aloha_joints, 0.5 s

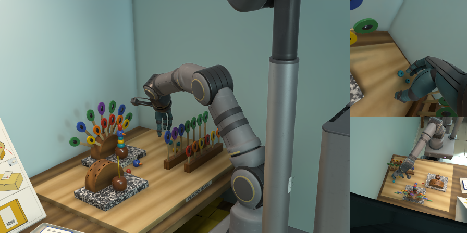R joints 11 30 -12 82 -29 46 70, 546 -252 96, 6 2 -100, 29 -96 0, 52, tips 12 7 104, 18 71 105, 3 72 106. Torso joints 473. Base. Camera -407 950 717, 56 -75 -35, -81 -59 -2
[0.199, 0.524, -0.210, 1.428, -0.503, 0.808, 1.215, 0.65, 0.012, 0.007, 0.104, 0.018, 0.071, 0.105, 0.003, 0.072, 0.106, 0.473, 0.000, 0.000, 0.000]

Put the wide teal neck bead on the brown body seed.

[0.303, 0.759, -0.201, 1.114, -0.449, 0.895, 1.105, 0.65, 0.013, 0.006, 0.104, 0.017, 0.071, 0.105, 0.003, 0.072, 0.106, 0.473, 0.000, 0.000, 0.000]
